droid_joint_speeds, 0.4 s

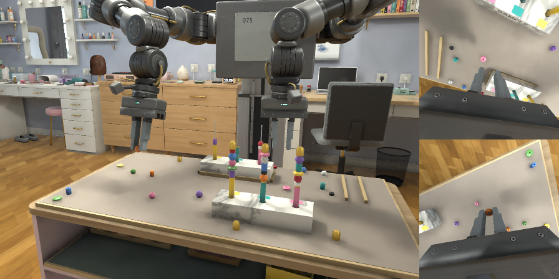R joints 99 35 -118 97 -64 -9 -11, 591 -304 139, 24 -8 -97, -31 -95 0, 17. L joints 100 4 -116 90 -65 10 -5, 521 54 141, 0 1 -100, -2 -100 -1, 23. Torso joints 680. Base. Camera 1315 1 355, -95 -16 -25, -17 99 0

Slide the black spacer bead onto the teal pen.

[0.20, -0.34, 0.08, 0.66, -0.28, 0.00, 1.05, 0.88, -0.10, 0.27, -0.21, 0.09, 0.20, -0.14, -0.38, 0.79, 0.010, 0.000, 0.000, 0.000]
